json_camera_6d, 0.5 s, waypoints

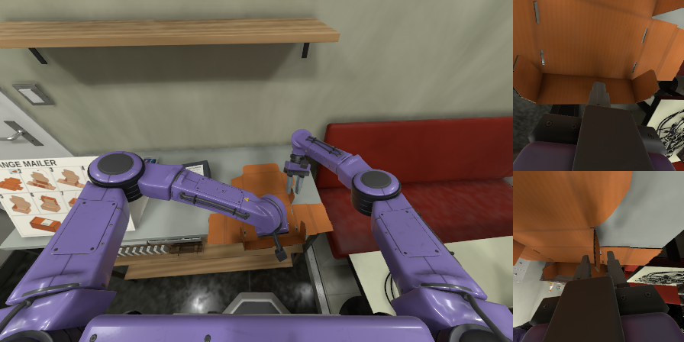R 155 83 727, -12 97 22, 97 7 22, 32. L 63 217 596, 17 54 82, 98 -17 -10, 0. Base. Camera 663, 0 -65 -76
{"right": {"position": [0.155, 0.083, 0.727], "rotation": [-0.201, -0.240, 0.950, 0.973, 0.066, 0.222], "gripper": 0.032}, "left": {"position": [0.063, 0.217, 0.596], "rotation": [-0.087, -0.825, 0.558, 0.981, -0.169, -0.096], "gripper": 0.000}, "base": [0.000, 0.000, 0.000]}

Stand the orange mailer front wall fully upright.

{"right": {"position": [0.152, 0.099, 0.746], "rotation": [-0.209, -0.247, 0.946, 0.972, 0.055, 0.230], "gripper": 0.032}, "left": {"position": [0.077, 0.260, 0.549], "rotation": [-0.339, -0.868, 0.363, 0.765, -0.479, -0.430], "gripper": 0.000}, "base": [0.000, 0.000, 0.000]}
